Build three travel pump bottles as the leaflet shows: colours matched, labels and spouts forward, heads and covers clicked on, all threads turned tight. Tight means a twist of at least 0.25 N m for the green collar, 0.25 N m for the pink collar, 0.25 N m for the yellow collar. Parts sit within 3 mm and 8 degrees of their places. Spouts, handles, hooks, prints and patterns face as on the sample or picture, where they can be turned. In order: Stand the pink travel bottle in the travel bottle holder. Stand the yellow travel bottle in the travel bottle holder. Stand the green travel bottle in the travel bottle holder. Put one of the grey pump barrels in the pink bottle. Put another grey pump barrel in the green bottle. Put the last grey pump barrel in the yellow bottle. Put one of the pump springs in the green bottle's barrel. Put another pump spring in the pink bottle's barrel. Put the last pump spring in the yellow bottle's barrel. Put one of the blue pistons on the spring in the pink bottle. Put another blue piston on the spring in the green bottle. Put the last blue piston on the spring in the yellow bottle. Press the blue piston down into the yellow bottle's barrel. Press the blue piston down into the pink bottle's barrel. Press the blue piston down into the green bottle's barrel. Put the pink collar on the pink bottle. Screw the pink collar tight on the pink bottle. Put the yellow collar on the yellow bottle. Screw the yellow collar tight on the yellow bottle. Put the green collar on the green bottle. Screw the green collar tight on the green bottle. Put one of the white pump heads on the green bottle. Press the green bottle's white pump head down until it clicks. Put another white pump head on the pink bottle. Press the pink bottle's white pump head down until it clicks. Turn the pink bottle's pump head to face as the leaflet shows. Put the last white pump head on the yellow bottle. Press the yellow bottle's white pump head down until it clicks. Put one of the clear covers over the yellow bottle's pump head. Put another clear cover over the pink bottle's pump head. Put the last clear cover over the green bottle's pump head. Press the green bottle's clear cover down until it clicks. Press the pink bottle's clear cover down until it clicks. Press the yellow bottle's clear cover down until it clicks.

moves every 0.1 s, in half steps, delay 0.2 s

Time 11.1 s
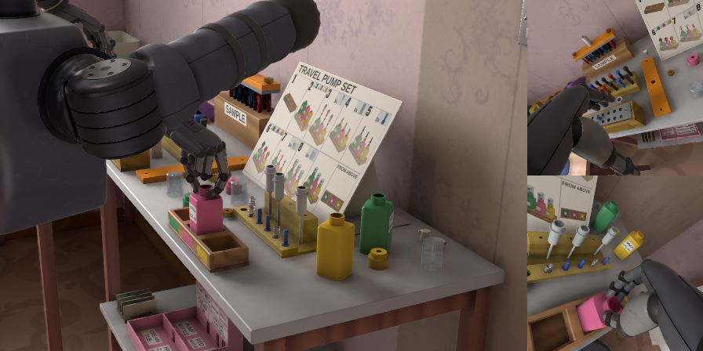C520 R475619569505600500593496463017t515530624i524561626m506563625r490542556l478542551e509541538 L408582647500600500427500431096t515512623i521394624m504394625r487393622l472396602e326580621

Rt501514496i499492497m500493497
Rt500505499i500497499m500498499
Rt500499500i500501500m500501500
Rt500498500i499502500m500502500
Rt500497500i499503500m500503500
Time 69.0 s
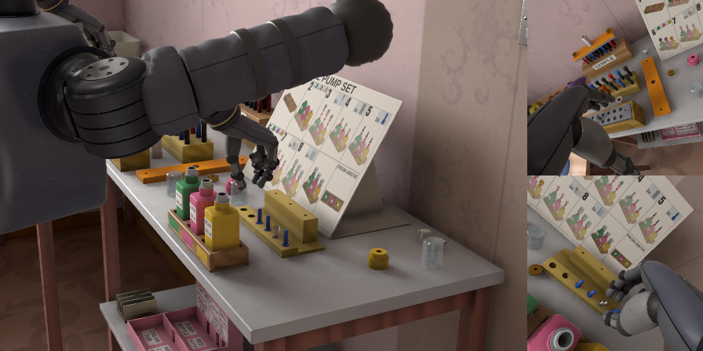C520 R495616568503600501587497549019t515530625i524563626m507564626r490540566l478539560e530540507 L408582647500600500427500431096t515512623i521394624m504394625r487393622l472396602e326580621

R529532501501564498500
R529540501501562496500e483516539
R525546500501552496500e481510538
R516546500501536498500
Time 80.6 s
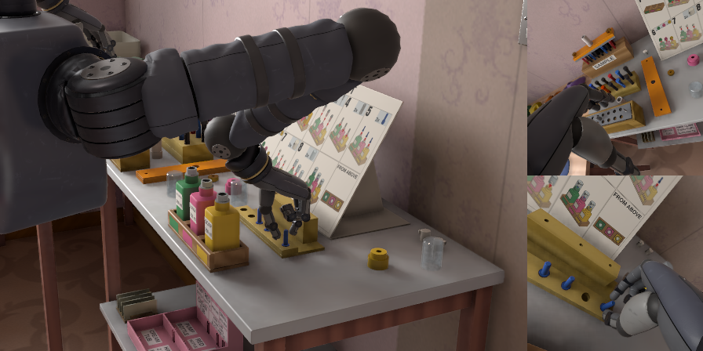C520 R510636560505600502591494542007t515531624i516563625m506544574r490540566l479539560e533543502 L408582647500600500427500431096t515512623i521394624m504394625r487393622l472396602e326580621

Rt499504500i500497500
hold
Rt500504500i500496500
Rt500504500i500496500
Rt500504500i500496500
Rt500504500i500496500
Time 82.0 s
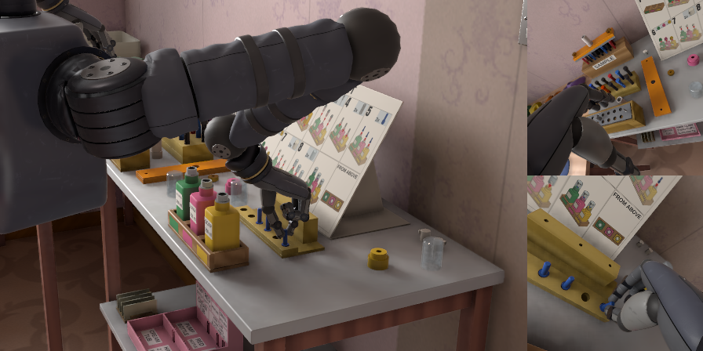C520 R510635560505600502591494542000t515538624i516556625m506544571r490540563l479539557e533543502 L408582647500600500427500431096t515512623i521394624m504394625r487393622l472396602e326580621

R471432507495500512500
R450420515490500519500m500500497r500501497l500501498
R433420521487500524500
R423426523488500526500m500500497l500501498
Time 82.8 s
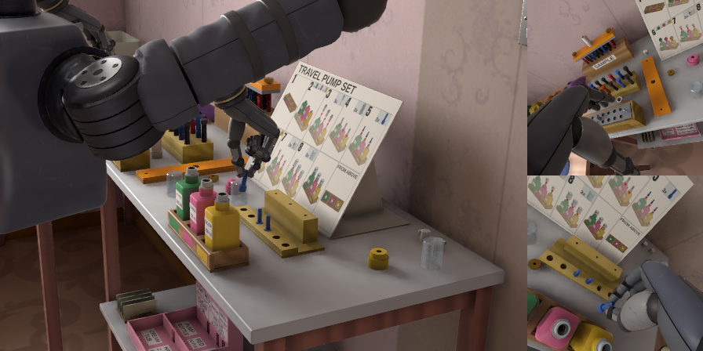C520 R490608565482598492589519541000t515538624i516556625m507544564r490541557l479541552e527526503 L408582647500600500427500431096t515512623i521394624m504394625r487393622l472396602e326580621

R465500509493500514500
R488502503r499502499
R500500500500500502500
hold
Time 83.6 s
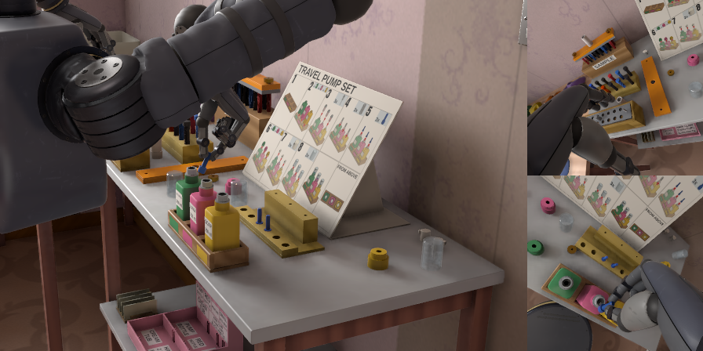C520 R477603568466593484585537538000t515538624i516556625m507545562r490543556l478542551e524526509 L408582647500600500427500431096t515512623i521394624m504394625r487393622l472396602e326580621

R511512501
R511506503
R509504504
R500502502505500488500
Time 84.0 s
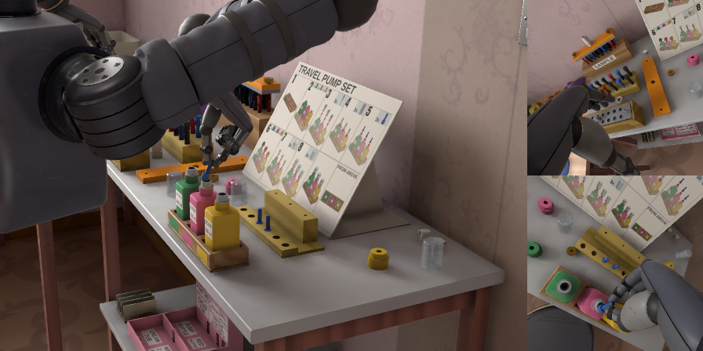C520 R478607569466593486585537538000t515538624i516556625m507545562r490543556l478542551e526528509 L408582647500600500427500431096t515512623i521394624m504394625r487393622l472396602e326580621

R491502496512500474500
R483502492515500467500
R479506491516500465500
R479510491515500463500e447470561
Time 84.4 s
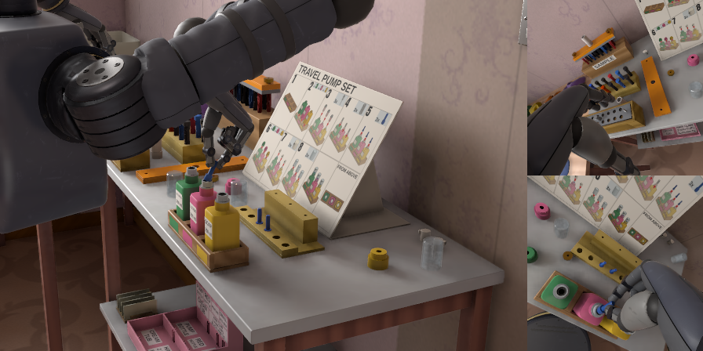C520 R479607569474596490588527540000t515539624i516556625m507545562r490543556l478542551e524526511 L408582647500600500427500431096t515512623i521394624m504394625r487393622l472396602e326580621

R481514490516500465500
R486512493510498475500
hold
R500508498500500498500
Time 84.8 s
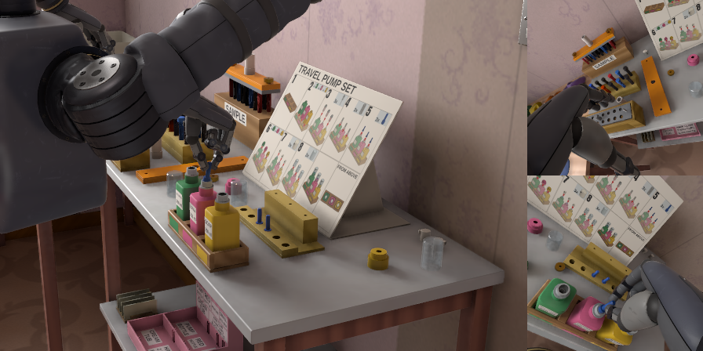C520 R476608568500600503591499541000t515539623i516556625m507545562r490543556l478542551e513520522 L408582647500600500427500431096t515512623i521394624m504394625r487393622l472396602e326580621

hold
Rt502510497i502488496
R500508500t501505499i501494498
Rt500499500i500501500
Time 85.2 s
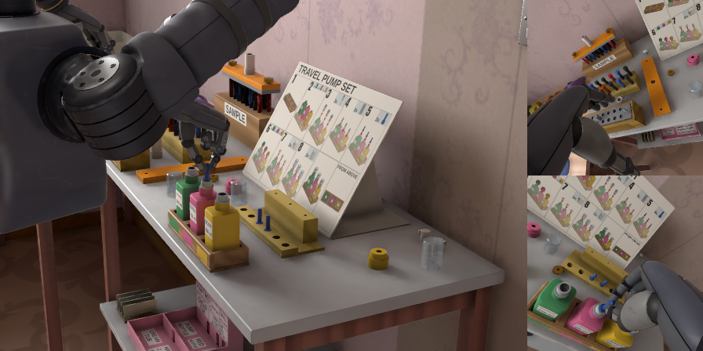C520 R475608568505600505591493542000t515539623i516556625m507545562r490543556l478542551e511520525 L408582647500600500427500431096t515512623i521394624m504394625r487393622l472396602e326580621

Rt500498500i500502500
Rt500497500i500503500
Rt500496500i499503500
hold
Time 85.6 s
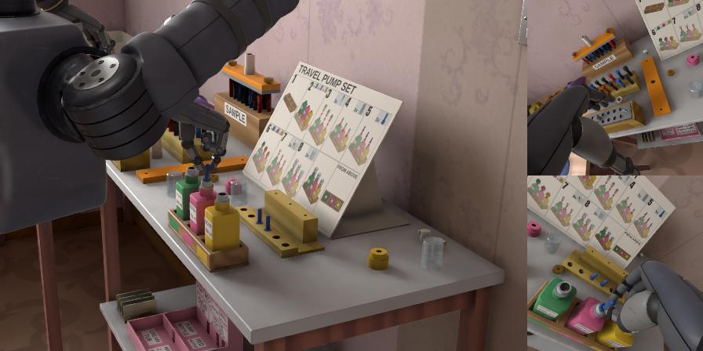C520 R475609568505600504591494542000t515537624i516558625m507545562r490543556l478542551e511520525 L408582647500600500427500431096t515512623i521394624m504394625r487393622l472396602e326580621

Rt500497500i499502500m500499504r500498504l500499503
Rt500497501i500502500r500499503
Rm500499508r500498507l501498506
Rm500500505r500500504l500499503
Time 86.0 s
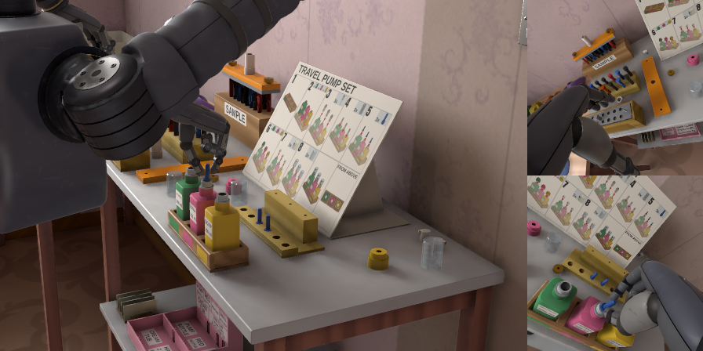C520 R475609568505600504591494542004t515534624i515561625m507545563r490543557l478541551e511520525 L408582647500600500427500431096t515512623i521394624m504394625r487393622l472396602e326580621

R500484500t500499500r500500504l500500503
R502464500m499500502r500500502l500500502
R517460510500490500500r500500502
R537474524500476500500m500500502l501500501
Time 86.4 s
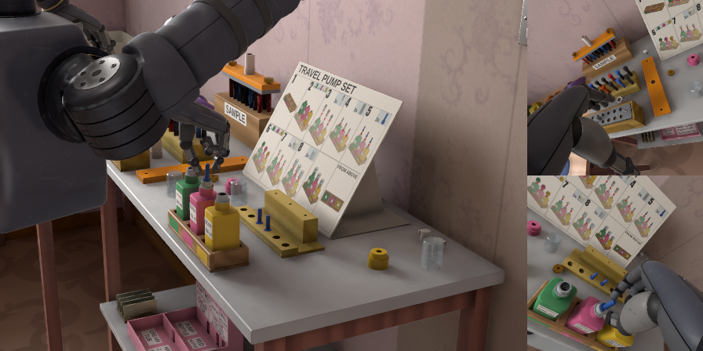C520 R475608568505600504591494542007t515531624i515563625m507544570r490541563l478540557e511520525 L408582647500600500427500431096t515512623i521394624m504394625r487393622l472396602e326580621

R552498534500468500500m500500502r500499501l501500501
R557526539498464500500m500500502r500499501
R555548540498462500500m500500502
R555562540500464500500r500500501l500499501e535544477
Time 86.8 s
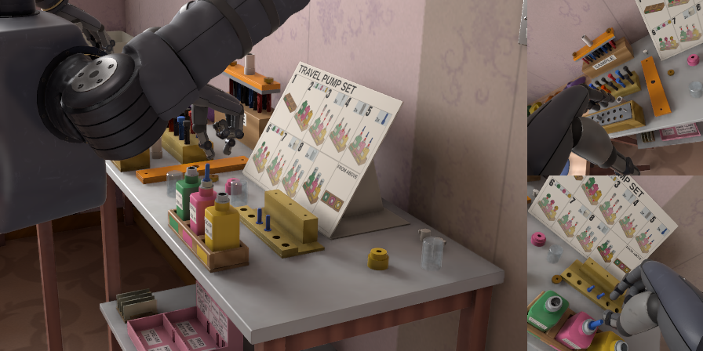C520 R482603572504600504584494555007t515531624i516563625m506543572r490541565l478540558e517518515 L408582647500600500427500431096t515512623i521394624m504394625r487393622l472396602e326580621

R552574536500466498500
R545584532500470498500
R530580521502478500500
R517566510502488500500
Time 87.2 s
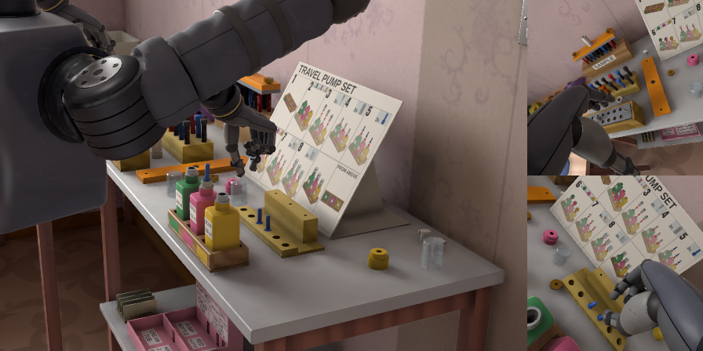C520 R494615581504600504566495575007t515531624i516563625m506543574r490540566l478539560e524527510 L408582647500600500427500431096t515512623i521394624m504394625r487393622l472396602e326580621

R507540504
R500516502
hold
hold
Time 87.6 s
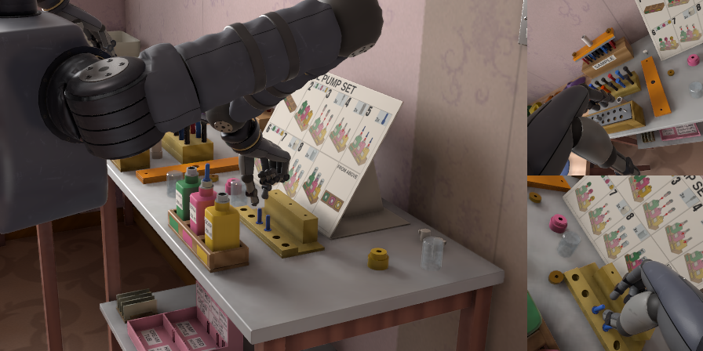C520 R499629584504600504558494582007t515531624i516563625m506543574r490540566l478539560e528537511 L408582647500600500427500431096t515512623i521394624m504394625r487393622l472396602e326580621

R500512500500500502500
R500524500
R500530500
R500526500
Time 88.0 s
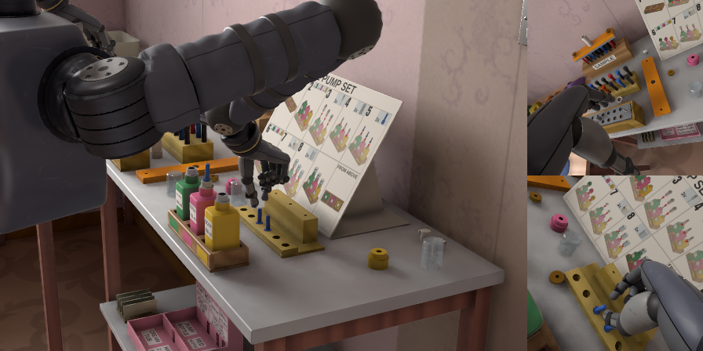C520 R498630584503600505558494582007t515531624i516563625m506543574r490540566l478539560e528539512 L408582647500600500427500431096t515512623i521394624m504394625r487393622l472396602e326580621

R500516500
hold
hold
hold
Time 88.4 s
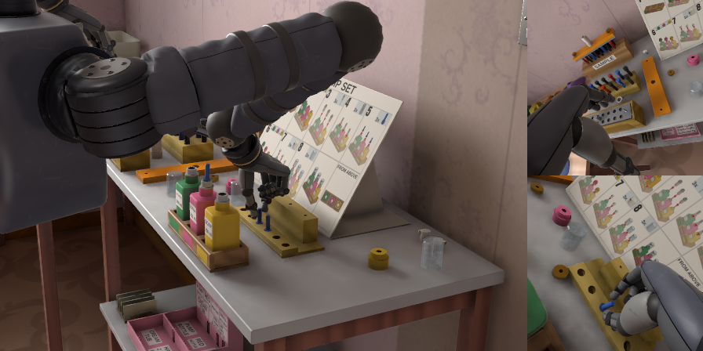C520 R499636584503600504558495581007t515531624i516563625m506543574r490540566l478539560e528543513 L408582647500600500427500431096t515512623i521394624m504394625r487393622l472396602e326580621

Rt500505500i500495500
hold
Rt500505500i500495500
Rt500505500i500494500
Rt500504500i501495500
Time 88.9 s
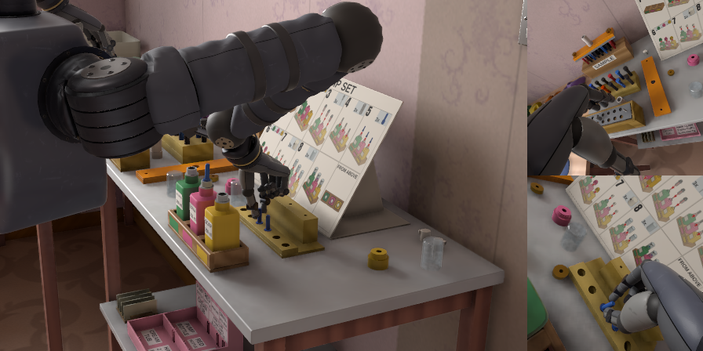C520 R499636584503600505558495581001t515535624i516559626m506543574r490540566l478539560e528543513 L408582647500600500427500431096t515512623i521394624m504394625r487393622l472396602e326580621

Rt500501499i500497499
Rt501506498i501493497m500500499r500500499l501501499
Rt502512495i502488495m500500497r500500497l501500497
Rt502515495i503486495l501500497
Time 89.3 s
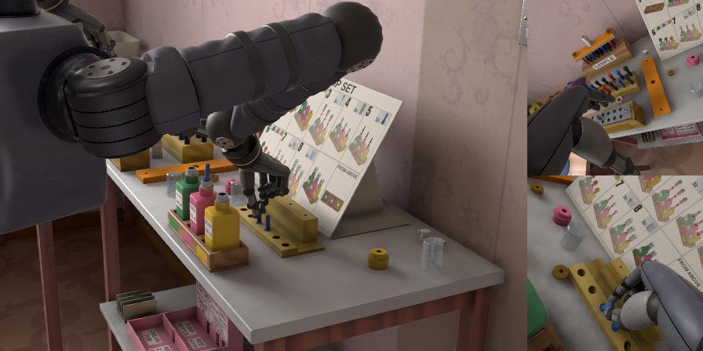C520 R499636584503600505558495581000t515536625i516556626m506543574r490540566l478539560e528543513 L408582647500600500427500431096t515512623i521394624m504394625r487393622l472396602e326580621

Ri502487495m500500497r500500497l501500497
R500494500m500500497r500500497l501501497
R500482500m500500497
R496466499m500500497r500500497l500500498
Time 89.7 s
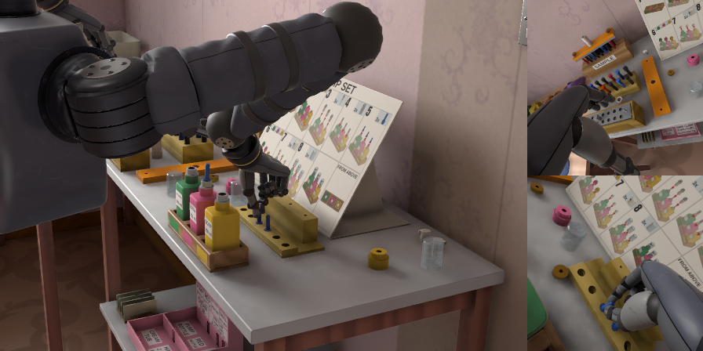C520 R499636584503600505558495581000t515538624i516555625m506544571r490540562l479539556e528543513 L408582647500600500427500431096t515512623i521394624m504394625r487393622l472396602e326580621

R492452500498500500500m500500497l500500498e490456494
R480438501491500506500m500500497r500501497l500500498
R460424504484500510500
R441418504479500514500m500500497r500501498l500501499
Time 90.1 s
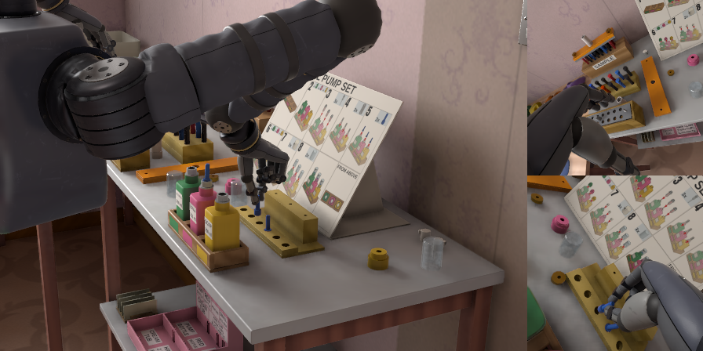C520 R497628584502600503558496581000t515538624i516555625m506544567r490540559l479540553e527537512 L408582647500600500427500431096t515512623i521394624m504394625r487393622l472396602e326580621

R429422505475500517500
R423430507474500519500
R419440506472500521500m500501499r500501499l500501499
R425458504472500521500
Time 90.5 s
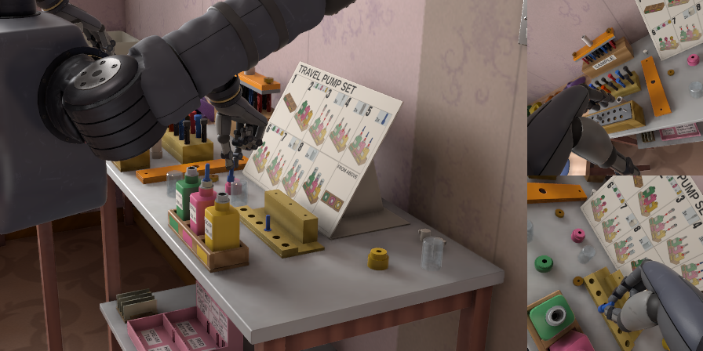C520 R484611585492599488557515580000t515538624i516555625m507544564r490541557l478541552e521524514 L408582647500600500427500431096t515512623i521394624m504394625r487393622l472396602e326580621

R441482503479500516500
R463498501486500510500
R485502500
hold
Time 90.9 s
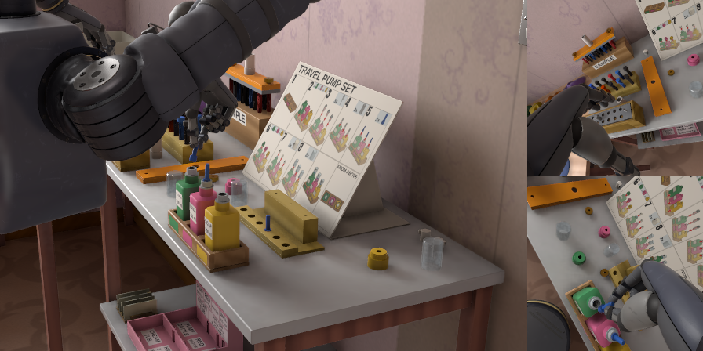C520 R469603585480594471554535576000t515538624i516555625m507545563r490542556l478542551e515521520 L408582647500600500427500431096t515512623i521394624m504394625r487393622l472396602e326580621

hold
hold
R503512503502500500500
R505522505506500499500
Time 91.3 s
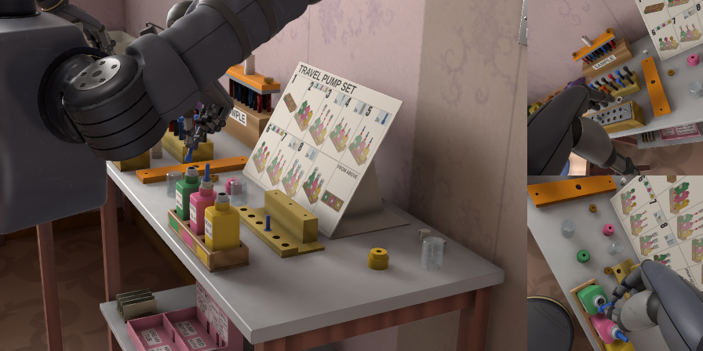C520 R468603585479593469554537576000t515538624i516555625m507545563r490542556l478542551e514521522 L408582647500600500427500431096t515512623i521394624m504394625r487393622l472396602e326580621

R506518507
R506508509
R506506509
R504504507501500498500
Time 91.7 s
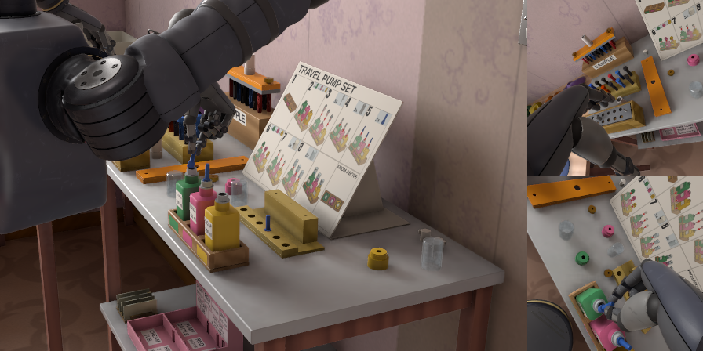C520 R469607586479594472554535576000t515538624i516555625m507545563r490542556l478542551e514523522 L408582647500600500427500431096t515512623i521394624m504394625r487393622l472396602e326580621

R500502498512500491500
R493502487526500481500
R487502483531500478500e473462501
R487506483531500478500
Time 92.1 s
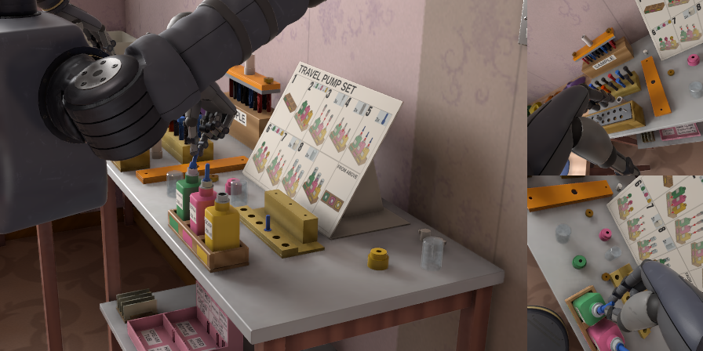C520 R470608587484596478556528578000t515538624i516555625m507545563r490542556l478542551e514522523 L408582647500600500427500431096t515512623i521394624m504394625r487393622l472396602e326580621

R489512482531500478500
R490516484528500479500e484506525
R493514489517500487500e495516520
hold
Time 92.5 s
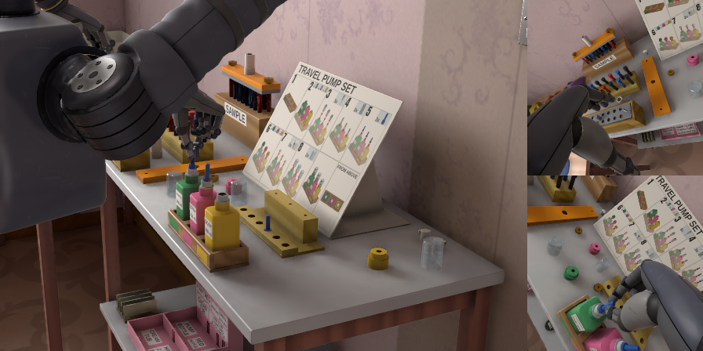C520 R468608585501600501558498582000t514538624i516555625m507545563r490542556l478542551e509516524 L408582647500600500427500431096t515512623i521394624m504394625r487393622l472396602e326580621

hold
hold
Rt502506498i501493498
Rt501500500i500499500
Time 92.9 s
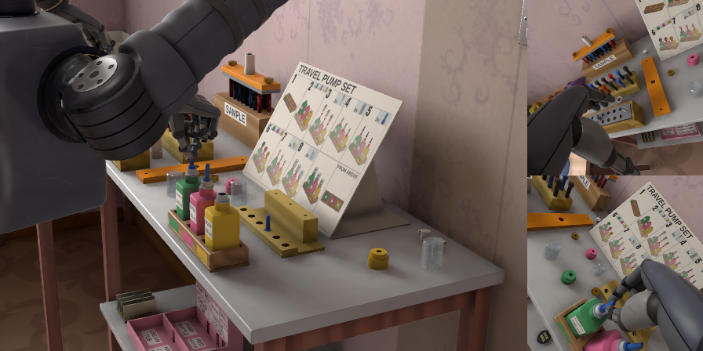C520 R467608584504600507558492581000t514538624i516555625m507545563r490542556l478542551e508517526 L408582647500600500427500431096t515512623i521394624m504394625r487393622l472396602e326580621

Rt500498500i500501500
Rt500497500i500502500
Rt500496500i500503499
Rt500495500i499506499m500500502r500499502l500499501
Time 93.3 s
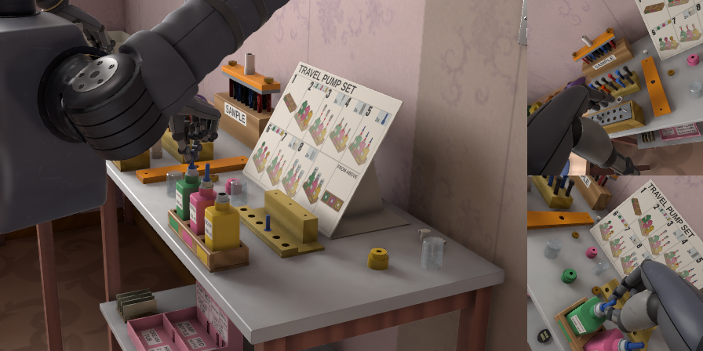C520 R467609584504600506558492581000t514536624i516557626m507545563r490542556l478542551e508517526 L408582647500600500427500431096t515512623i521394624m504394625r487393622l472396602e326580621

Ri499505500m500500504r500497503l501497503
Rm500499504r500499506l501498505
R502490500m500499507r500500504l500499503
R504474499t501499501r500499503l500500502
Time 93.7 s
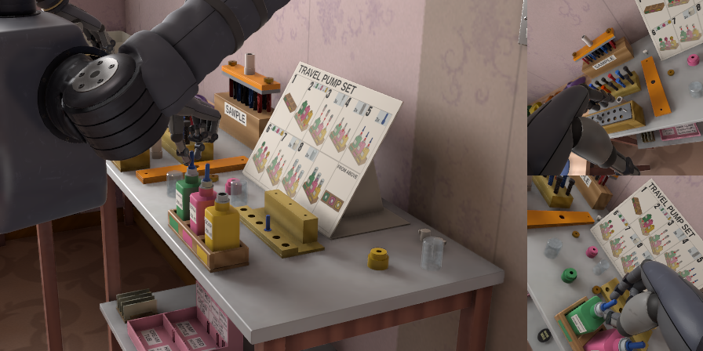C520 R467610584504600506558492581007t514531624i515563625m507545566r490540559l479539553e508518526 L408582647500600500427500431096t515512623i521394624m504394625r487393622l472396602e326580621

R521476495500504500500m499501504r500500502l500500502
R554496486500508500500m499500502r500500502e542514461
R580518482498512500500m500500502r500500502e563540453
R590532479498512500500r500500502l501500502
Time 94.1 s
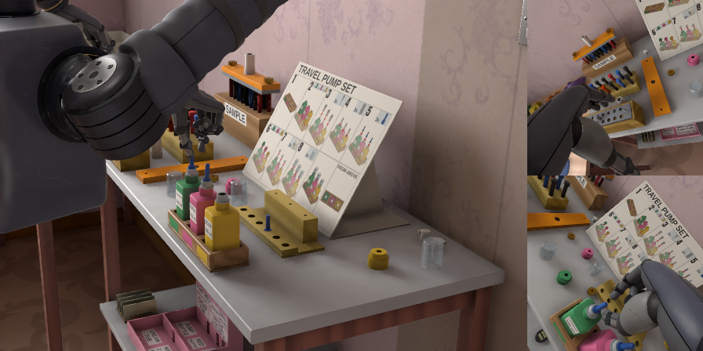C520 R471606583504600506559492580008t515530625i515563626m506544572r490540563l478539557e509515523 L408582647500600500427500431096t515512623i521394624m504394625r487393622l472396602e326580621

R588540480500512500500
R582546481500512500500m500500501l500500502
R572554484498512500500l500500501
R564564484498510500500
